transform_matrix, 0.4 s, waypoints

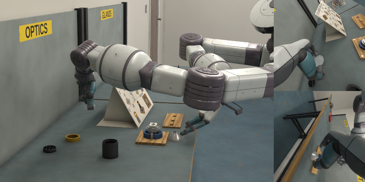R 489 230 52, 77 0 -63, 0 100 1, 45, tips 21 13 154, 21 103 155, 9 54 92. L 838 414 154, 0 0 -100, -54 84 0, 27, tips 25 -26 133, 25 -91 134, 9 -56 79. Base. Camera 149 1928 600, 30 -93 -22, -95 -31 1
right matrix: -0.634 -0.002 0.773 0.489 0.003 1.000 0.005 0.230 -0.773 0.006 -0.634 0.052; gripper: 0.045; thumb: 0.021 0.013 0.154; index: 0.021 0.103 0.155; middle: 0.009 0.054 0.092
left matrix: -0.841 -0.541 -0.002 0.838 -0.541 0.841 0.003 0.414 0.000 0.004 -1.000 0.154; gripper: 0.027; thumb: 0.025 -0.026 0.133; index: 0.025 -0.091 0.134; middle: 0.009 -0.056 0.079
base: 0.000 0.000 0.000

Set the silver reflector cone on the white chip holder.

right matrix: -0.587 -0.077 0.806 0.496 -0.035 0.997 0.070 0.234 -0.809 0.013 -0.587 0.040; index: 0.021 0.102 0.155; middle: 0.009 0.054 0.093
left matrix: -0.843 -0.538 -0.001 0.837 -0.538 0.843 0.006 0.414 -0.002 0.006 -1.000 0.153; gripper: 0.012; thumb: 0.025 -0.030 0.132; index: 0.026 -0.086 0.133
base: 0.001 -0.001 -0.001
